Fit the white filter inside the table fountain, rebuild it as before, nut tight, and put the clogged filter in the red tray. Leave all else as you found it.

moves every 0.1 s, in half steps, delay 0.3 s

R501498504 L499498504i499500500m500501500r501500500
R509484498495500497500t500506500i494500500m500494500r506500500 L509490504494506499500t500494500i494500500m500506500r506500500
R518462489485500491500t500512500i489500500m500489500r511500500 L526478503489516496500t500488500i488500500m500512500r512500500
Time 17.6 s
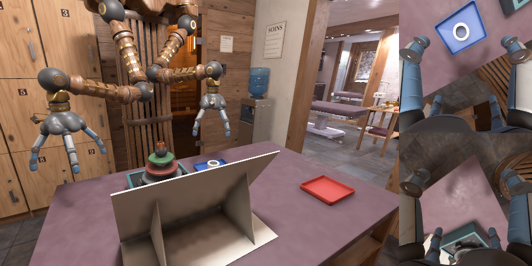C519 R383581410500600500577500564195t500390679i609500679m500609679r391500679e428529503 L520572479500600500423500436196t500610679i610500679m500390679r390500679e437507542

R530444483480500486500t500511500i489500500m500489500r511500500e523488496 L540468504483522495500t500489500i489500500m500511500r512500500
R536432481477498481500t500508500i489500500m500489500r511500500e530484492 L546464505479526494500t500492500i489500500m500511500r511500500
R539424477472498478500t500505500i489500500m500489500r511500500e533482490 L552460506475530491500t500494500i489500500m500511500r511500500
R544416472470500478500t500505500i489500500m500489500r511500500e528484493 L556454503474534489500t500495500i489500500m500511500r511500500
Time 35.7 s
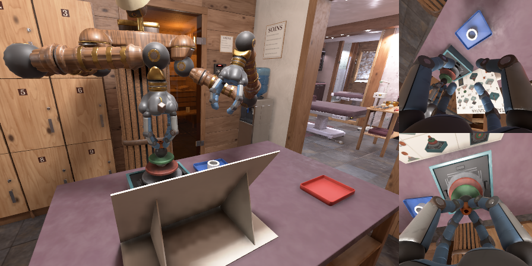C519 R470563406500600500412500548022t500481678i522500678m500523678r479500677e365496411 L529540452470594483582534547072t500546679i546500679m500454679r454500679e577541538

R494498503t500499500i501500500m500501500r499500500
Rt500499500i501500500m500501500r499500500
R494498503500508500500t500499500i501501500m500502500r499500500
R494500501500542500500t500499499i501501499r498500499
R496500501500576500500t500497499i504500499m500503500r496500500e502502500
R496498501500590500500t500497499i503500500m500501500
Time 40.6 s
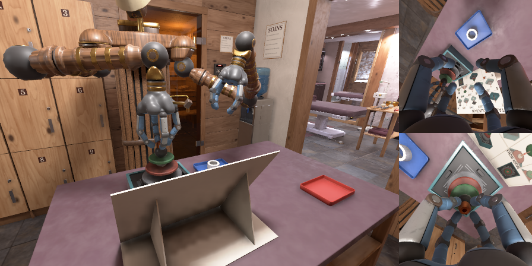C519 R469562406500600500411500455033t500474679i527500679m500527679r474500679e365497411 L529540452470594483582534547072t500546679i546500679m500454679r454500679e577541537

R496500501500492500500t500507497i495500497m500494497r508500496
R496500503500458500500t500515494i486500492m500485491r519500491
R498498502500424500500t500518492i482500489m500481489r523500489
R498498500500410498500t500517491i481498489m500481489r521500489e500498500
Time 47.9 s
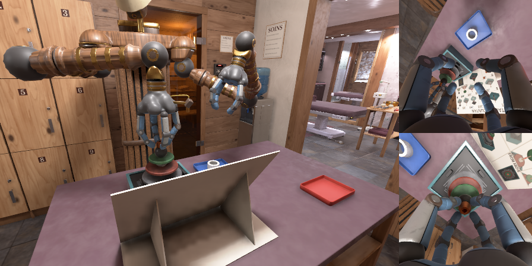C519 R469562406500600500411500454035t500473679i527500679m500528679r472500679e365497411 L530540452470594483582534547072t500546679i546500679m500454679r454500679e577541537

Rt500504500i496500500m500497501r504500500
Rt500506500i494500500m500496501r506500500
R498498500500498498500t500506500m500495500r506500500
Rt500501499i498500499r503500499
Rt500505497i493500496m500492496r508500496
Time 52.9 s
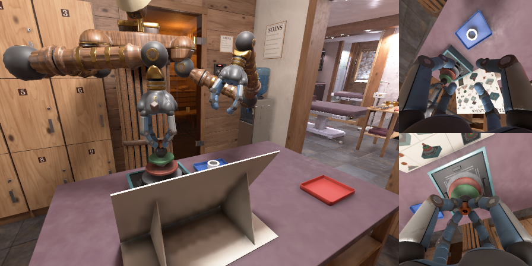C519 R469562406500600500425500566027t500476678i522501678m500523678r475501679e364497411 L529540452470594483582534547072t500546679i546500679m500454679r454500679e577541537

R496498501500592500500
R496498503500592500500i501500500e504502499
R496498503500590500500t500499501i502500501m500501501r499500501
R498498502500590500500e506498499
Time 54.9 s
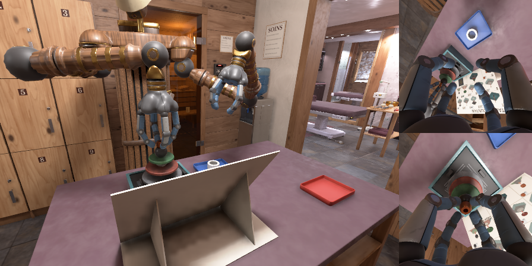C519 R469562406500600500550501413036t500472679i527500679m500528679r472500679e365498411 L529540452470594483582534547072t500546679i546500679m500454679r454500679e577541537

R498498500500590500500e504498499
R498500502500592500500
R498498502500592500500
R496498503500590498500e500502500
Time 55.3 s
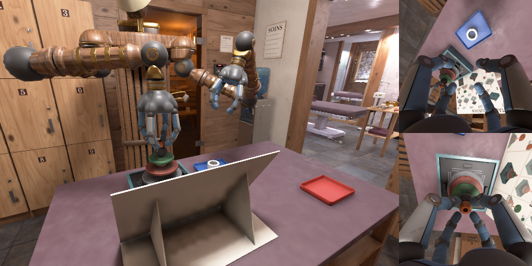C519 R469562406500600500473500404036t500472679i527500679m500528679r472500679e365498411 L529540452470594483582534547072t500546679i546500679m500454679r454500679e577541537

R496498501500582498500
R496498501500548500500
hold
hold
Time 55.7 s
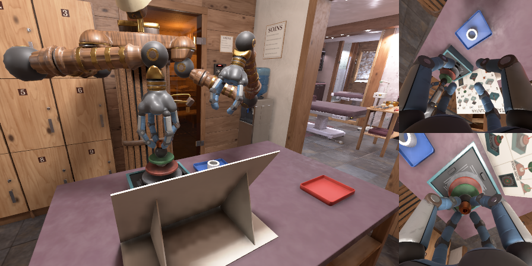C519 R469562406500600500417500444036t500472679i527500679m500528679r472500679e365498411 L530540452470594483582534547072t500546679i546500679m500454679r454500679e577541537

Rt500501500i499500500
Rt500505500i495500500m500495500r505500500
Rt500505500i495500500
Rt500505500i494500500m500495500r505500500
Rt500500499m500495500r505500500
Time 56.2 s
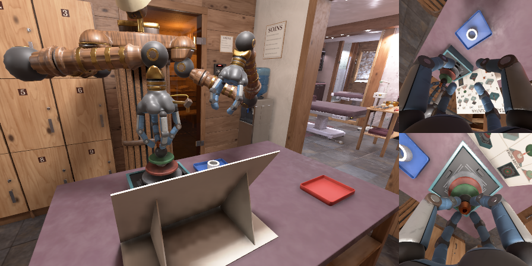C519 R469562406500600500411500455036t500472679i527500679m500528679r472500679e365498411 L530540452470594483582534547072t500546679i546500679m500454679r454500679e577541537

Rt500507496i490500495m500490495r510500495
R496498501500492500500t500515492i480500488m500481489r520500488
R498498500500458500500t500520489i472500482m500474483r528500482e502496500
R498498502500424500500i474500483m500476484
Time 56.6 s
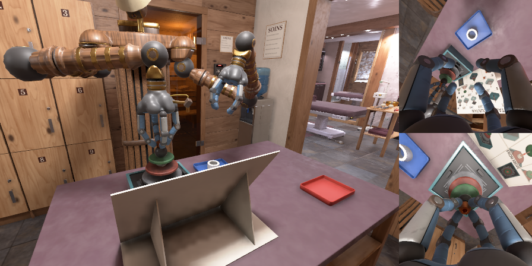C519 R469562406500600500411500455027t500476679i522500680m500523679r476500680e365498411 L529540452470594483582534547072t500546679i546500679m500454679r454500679e577541537

R496496503500410500500
R496496501500408500500e500498500
R496496501500408500500m499476485r526499484
R496496501500408500500
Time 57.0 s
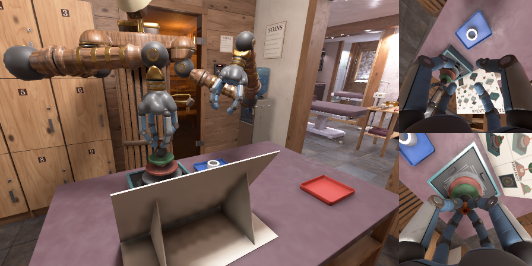C519 R469562406500600500429500430022t500478678i520500678m501520677r478501678e365497411 L529540452470594483582534547072t500546679i546500679m500454679r454500679e577541537

R496496501500410500500e502498500
R496496501498410500500
R496496501498410500500
R494496501500410500500e502498500
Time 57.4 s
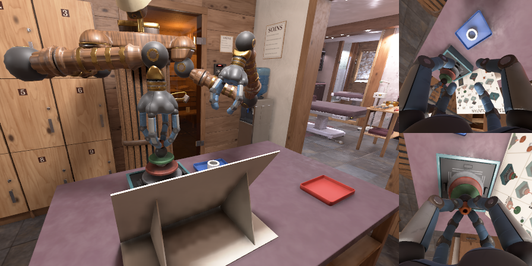C519 R469562406500600501492501400022t500478678i520499678m501520677r479501678e365498411 L530540452470594483582534547072t500546679i546500679m500454679r454500679e577541537

R494496501500408500500i474501483m498477485r526498484
R494496501500408500500
R494496501500410500500e506498499
R496496501498410500500
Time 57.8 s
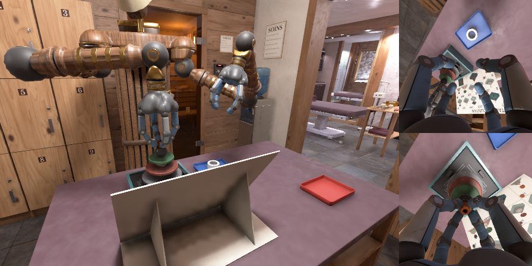C519 R469562406500600500558500419022t500478678i521499678m501520677r479501678e365497411 L530540452470594483582534547072t500546679i546500679m500454679r454500679e577541537

R496496501498408500500m497476485r525496484
R496496499500408500500e502498500
R496496499500410500500
R494496499498410500500
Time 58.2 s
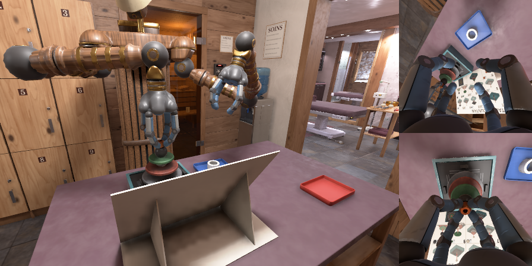C519 R469562406500600501595500468022t500479678i521500678m501521677r479501678e365497411 L530540452470594483582534547072t500546679i546500679m500454679r454500679e577541537

R496496499498410500500e504498499
R496496499500410500500
R496496499500410500500e504498499
R496496499500410500500
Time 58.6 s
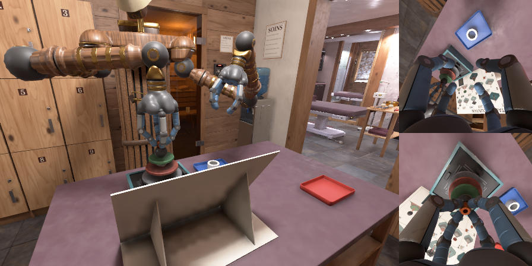C519 R469562406500600500589500546022t500479678i520500678m501521677r479501678e365498411 L529540452470594483582534547072t500546679i546500679m500454679r454500679e577541537

R496496499498408500500e504500499
R496496499498408500500
R496496499500410500500e502498500
R496496499500410500500r526496483
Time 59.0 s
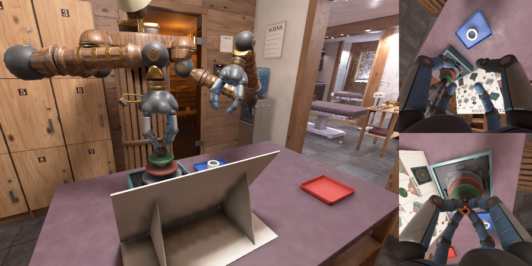C519 R469562406500600500538500592022t500479678i520500678m500521677r479501678e365497411 L529540452470594483582534547072t500546679i546500679m500454679r454500679e577541537

R496496499500410500500
R496496499500410500500e502500500
R496496499500408498500
R496496501498418498500e502498500
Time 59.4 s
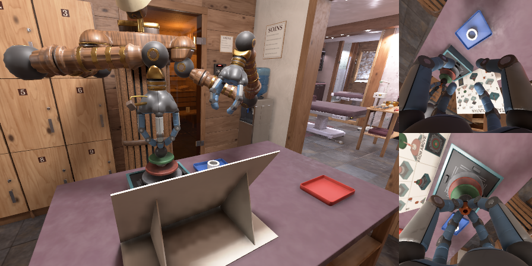C519 R469562406500600500469500595022t500479678i520501678m500521677r478501678e365497411 L529540452470594483582534547072t500546679i546500679m500454679r454500679e577541537

R498496500498452500500
hold
hold
Rt500516491i476499485m499477486r526497484
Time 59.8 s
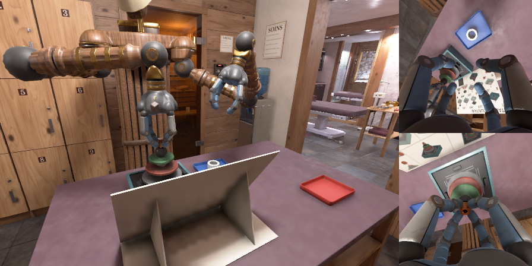C519 R469562406500600500416500554022t500479678i520500678m500521677r478500678e364497411 L529540452470594483582534547072t500546679i546500679m500454679r454500679e577541537

R496496501t500508496i488499494m499489494r513499493
Rt500499500i500501500m500499500r501500500
R496496501500502500500i501500500m500501500r499500500
R496496501500508500500t500499500i501500500m500501500r499500500
R498498500500542500500t500499499i502500499m500502499r499500499
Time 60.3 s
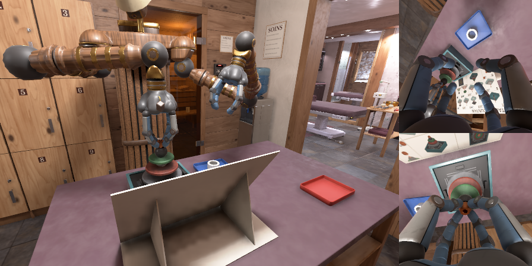C519 R469562406500600500412500548023t500478678i520500678m500521677r478500678e364497411 L529540452470594483582534547072t500546679i546500679m500454679r454500679e577541537

R498498502500578500500t500498499i502500499m500502499r499500499e506502499
R498500502500590500500i502500500r499500499
R496498503500592500500e504500499
R496498503500592498500
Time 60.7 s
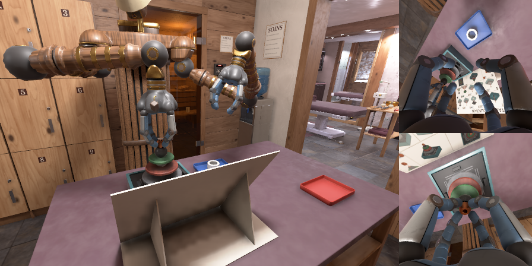C519 R469562406500600500426500567028t500476678i522500678m500523678r475501678e365497411 L529540452470594483582534547072t500546679i546500679m500454679r454500679e577541537

R498498500500590498500e504500499
R498500502500590500500i502500500m500501500
R496498503500590500500t500499501i503500501m500502501r499500501
R496498503500590500500e506502499
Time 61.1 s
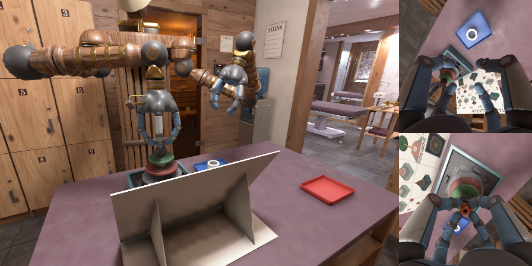C519 R469562406500600500488500599030t500475677i524500678m500525677r474501678e364497411 L529540452470594483582534547072t500546679i546500679m500454679r454500679e577541537

R498498500500592500500t500499501
R498498500500592500500t500499500i501500500m500501500r499499500e506500499
R496500501500590500500t500499500i501500500m500501500
R496498501500590500500m500501500e504500499
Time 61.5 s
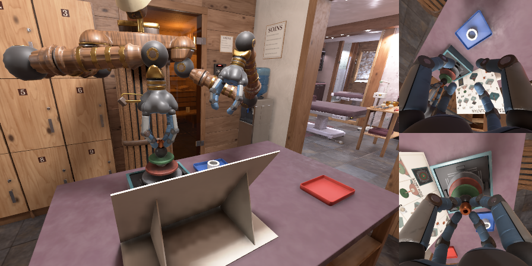C519 R469561406500600500555500584033t500474678i526500679m500526678r473501679e365497411 L529540452470594483582534547072t500546679i546500679m500454679r454500679e577541537

R498498502500590500500m500501501
R498498502500590498500e504502499
R496500503500590498500
R496498501500592500500e502502500
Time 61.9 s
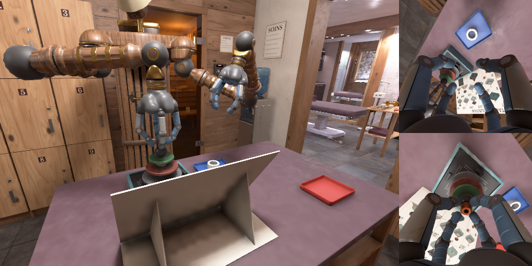C519 R469562406499600500596501528035t500473678i527500679m500527678r473500678e365497411 L529540452470594483582534547072t500546679i546500679m500454679r454500679e577541537

R496498501502592500500
R498498502500590500500e504500499
R496498503500590500500
R496498503500590498500e502502500
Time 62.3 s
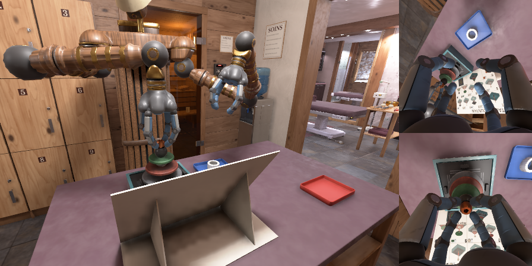C519 R469562406499600500591500458036t500473678i527500679m500528679r472500678e365497411 L529540452470594483582534547072t500546679i546500679m500454679r454500679e577541537

R496500501500590498500
R498498500500590500500e504500499
R498498502500592500500
R498498502500592498500
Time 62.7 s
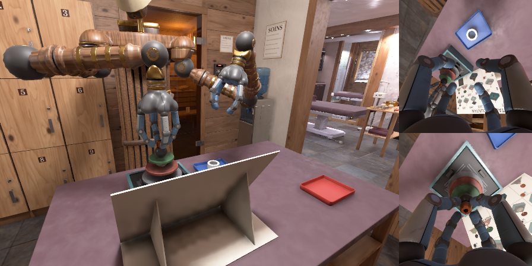C519 R469562406500600500542500409036t500473678i527500679m500528679r472500678e365497411 L529540452470594483582534547072t500546679i546500679m500454679r454500679e577541537

R496498503500590498500e502502500
R496498501500590500500
R496498501500590500500e504500499
R496500503500590500500
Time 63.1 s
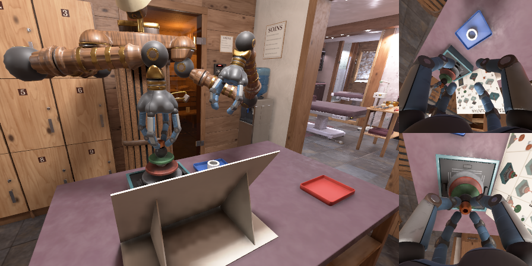C519 R469562406500600500473500404036t500473678i527500679m500528679r472500678e365498411 L530540452470594483582534547072t500546679i546500679m500454679r454500679e577541537

R496498503500582498500
R498498502500548498500e502500500
R498498500500514500500
hold
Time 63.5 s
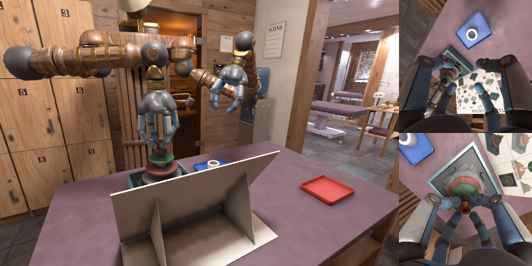C519 R469562406500600500417500444036t500473678i527500679m500528679r472500678e365497411 L529540452470594483582534547072t500546679i546500679m500454679r454500679e577542537

hold
Rt500502500i497500500m500496500r503500500
Rt500504500i495500500m500495500r504500500
Rm500495499r504500500
Rt500504500i495500500m500495499r505500500
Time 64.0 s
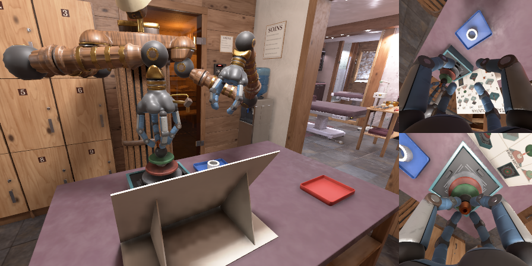C519 R469562406500600500411500455036t500473678i527500679m500528679r472500678e365497411 L529540452470594483582534547072t500546679i546500679m500454679r454500679e577541537

R496498503500498500500t500501500i499500500m500499500r501500500
R496498501500492500500t500507496i489500494m500489494r511500494
R496498501500460500500t500514492i478499487m500478488r521500488
R496498503500424500500t500519489i472499482m500473483r527501483e504502499
